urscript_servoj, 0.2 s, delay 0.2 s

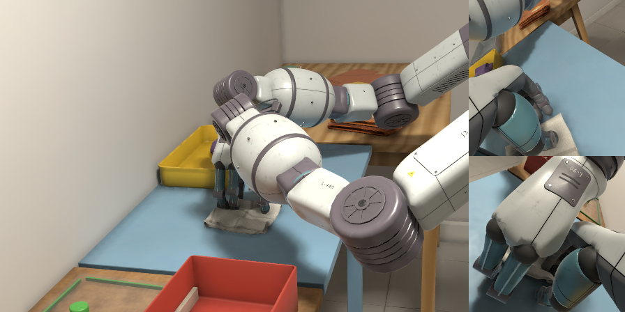R joints 69 32 -40 90 76 -80 -45, 742 -113 24, 0 -1 -100, 17 99 -1, 30, tips 21 33 153, 30 83 154, 6 83 154. L joints 80 22 -62 91 81 -75 -45, 665 -101 23, 0 1 -100, 19 98 1, 30, tips 21 -33 153, 30 -83 154, 6 -84 154. Torso joints 439. Base. Camera 489 1359 645, 16 -93 -33, -99 -14 -6
servoj([1.2095, 0.5649, -0.6904, 1.5748, 1.3194, -1.3884, -0.7854]) # right
rq_move(191) # right
set_thumb([0.021, 0.033, 0.153]) # right
set_index([0.030, 0.083, 0.154]) # right
set_middle([0.006, 0.083, 0.154]) # right
servoj([1.3979, 0.3769, -1.0747, 1.5908, 1.4060, -1.3032, -0.7787]) # left
rq_move(190) # left
set_thumb([0.021, -0.033, 0.153]) # left
set_index([0.030, -0.083, 0.154]) # left
set_middle([0.006, -0.084, 0.154]) # left
set_torso([0.439])
set_base([0.000, 0.000, 0.0000])

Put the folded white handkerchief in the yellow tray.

servoj([1.2078, 0.5629, -0.6922, 1.5684, 1.3174, -1.3859, -0.7902]) # right
rq_move(190) # right
set_index([0.031, 0.083, 0.155]) # right
set_middle([0.005, 0.084, 0.155]) # right
servoj([1.3948, 0.3746, -1.0763, 1.5835, 1.4034, -1.2996, -0.7848]) # left
rq_move(191) # left
set_thumb([0.021, -0.033, 0.154]) # left
set_base([0.000, 0.000, -0.0002])
